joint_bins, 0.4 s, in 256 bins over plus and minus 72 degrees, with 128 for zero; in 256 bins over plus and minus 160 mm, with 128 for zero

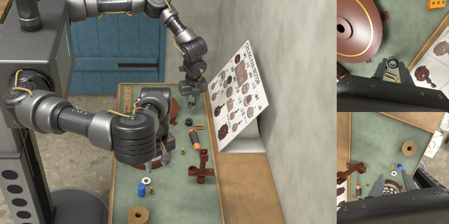R joints 108 38 -115 125 -70 4 55, 436 -254 209, 0 0 -100, -86 -50 0, 46. L joints 91 16 -123 74 -59 9 -104, 593 195 75, 0 0 -100, 96 27 0, 34. Torso joints 818. Base. Camera 405 -1148 1294, 5 73 -69, 100 -4 4

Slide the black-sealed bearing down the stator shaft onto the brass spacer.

128 128 128 128 128 128 128 107 142 127 141 157 115 127 154 72 128 128 128 128
